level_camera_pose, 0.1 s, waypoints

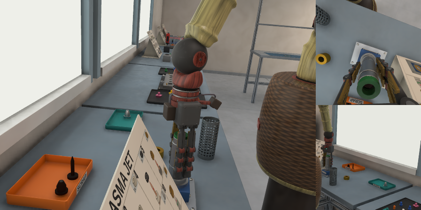R 80 366 635, 0 100 0, 28 0 -96, 54. Camera 460, 2 31 95, 100 -8 0
R520591409500600500528500404054

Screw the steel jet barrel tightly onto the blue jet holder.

R520591409500600500527500404014
